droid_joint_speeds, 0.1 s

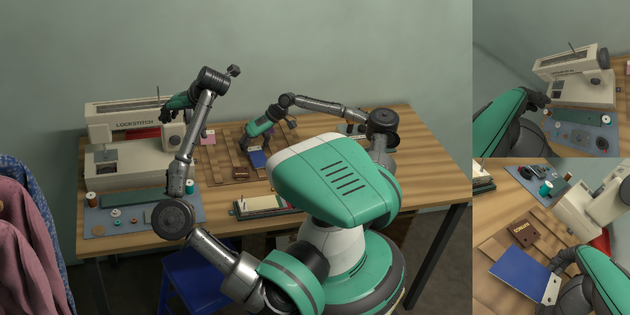R joints 121 76 -106 92 120 -58 -50, 572 -341 815, 4 0 -100, 55 83 2, 51, tips 15 14 124, 23 80 125, 6 80 125, -9 41 58, -21 40 52. L joints 129 15 -56 79 67 -115 54, 549 26 1156, 0 0 -100, -100 0 0, 96, tips 15 12 123, 21 -106 124, 4 -106 125, -13 -107 122, -28 -104 102. Torso joints 114. Base. Camera -183 771 1986, 45 -59 -67, -78 -63 4

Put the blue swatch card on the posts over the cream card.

[0.11, -0.05, 0.21, 0.22, 0.18, -0.48, -0.27, 0.63, 0.000, 0.000, 0.000, 0.000, 0.000, 0.000, 0.000, 0.000, 0.000, 0.000, 0.000, 0.000, 0.000, 0.000, 0.000, 0.00, 0.00, 0.00, 0.00, 0.00, 0.00, 0.00, 0.00, 0.000, 0.000, 0.000, 0.000, 0.000, 0.000, 0.000, 0.000, 0.000, 0.000, 0.000, 0.000, 0.000, 0.000, 0.000, 0.000, 0.000, 0.000, 0.00]
